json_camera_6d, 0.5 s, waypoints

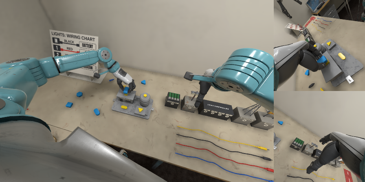R 241 6 440, 0 62 78, 48 -69 55, 96, tips 15 -12 123, 21 106 124, 4 106 125. L -60 -7 657, 0 62 78, -95 -24 19, 19, tips 15 -30 124, 21 -63 125, 4 -64 125. Base. Head 29 52. Camera 611, 0 -62 -78
{"right": {"position": [0.241, 0.006, 0.440], "rotation": [-0.878, -0.376, 0.298, 0.479, -0.687, 0.546], "gripper": 0.096, "thumb": [0.015, -0.012, 0.123], "index": [0.021, 0.106, 0.124], "middle": [0.004, 0.106, 0.125]}, "left": {"position": [-0.060, -0.007, 0.657], "rotation": [-0.301, 0.748, -0.592, -0.954, -0.235, 0.188], "gripper": 0.019, "thumb": [0.015, -0.030, 0.124], "index": [0.021, -0.063, 0.125], "middle": [0.004, -0.064, 0.125]}, "base": [0.000, 0.000, 0.000], "head": [0.500, 0.899]}

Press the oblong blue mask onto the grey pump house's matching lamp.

{"right": {"position": [0.241, 0.006, 0.440], "rotation": [-0.878, -0.375, 0.298, 0.480, -0.687, 0.546], "gripper": 0.096, "thumb": [0.015, -0.012, 0.123], "index": [0.021, 0.106, 0.124], "middle": [0.004, 0.106, 0.125]}, "left": {"position": [-0.091, 0.021, 0.636], "rotation": [-0.224, 0.761, -0.609, -0.975, -0.174, 0.141], "gripper": 0.004, "thumb": [0.017, -0.043, 0.121], "index": [0.021, -0.055, 0.122], "middle": [0.004, -0.060, 0.124]}, "base": [0.023, 0.020, -0.071], "head": [0.500, 0.899]}
